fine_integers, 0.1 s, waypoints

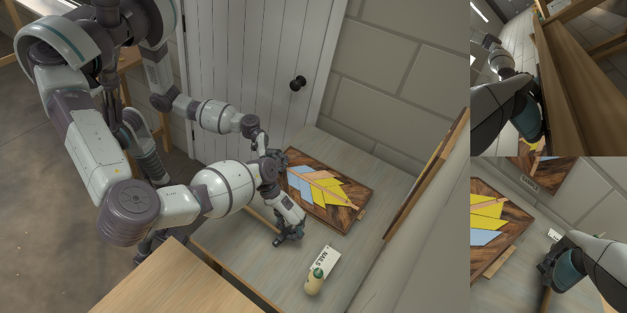R 704 -100 881, 2 -6 -100, 97 -24 4, 14, tips 22 41 152, 33 75 154, 9 77 154. L 613 164 896, 100 -6 -7, 4 98 -19, 0, tips 23 -51 132, 28 -64 135, 9 -55 81. Base. Camera 787 -750 1897, -27 63 -73, 90 43 3
70449,-9973,88103,24244,19027,-272,1425,2208,4133,15221,3347,7513,15389,916,7682,15385,61283,16411,89646,-1098,16416,-1889,0,2300,-5054,13243,2791,-6415,13513,889,-5490,8132,0,0,0

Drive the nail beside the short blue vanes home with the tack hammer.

70470,-10070,92215,24533,20052,215,6,2502,7286,13897,3110,5977,14846,800,6051,14631,61380,16372,89558,-1092,16412,-1888,0,2598,-5353,13136,2883,-6153,13437,884,-5491,8119,-2,-17,-10
